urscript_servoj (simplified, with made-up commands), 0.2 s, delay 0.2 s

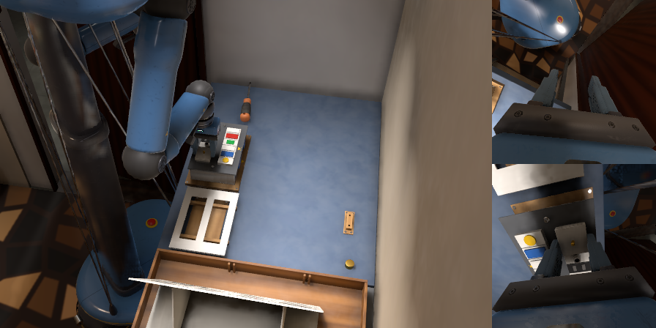R joints -33 -39 124 0 -85 -10, 176 -154 908, 0 0 -100, -68 73 0, 44. L joints 3 -36 130 0 -94 -24, 215 222 948, 0 0 -100, 36 93 0, 53. Torso joints 833. Base. Camera -441 -1192 2214, 39 53 -75, 80 -60 0
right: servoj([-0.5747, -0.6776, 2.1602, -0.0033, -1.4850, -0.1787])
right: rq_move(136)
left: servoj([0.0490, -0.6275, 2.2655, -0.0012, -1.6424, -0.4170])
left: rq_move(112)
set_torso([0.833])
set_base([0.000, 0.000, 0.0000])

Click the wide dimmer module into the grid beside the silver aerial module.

right: servoj([-0.5718, -0.6712, 2.1275, -0.0030, -1.4585, -0.1816])
right: rq_move(161)
left: servoj([0.0483, -0.6264, 2.2650, -0.0012, -1.6434, -0.4163])
set_base([0.000, 0.000, 0.0001])
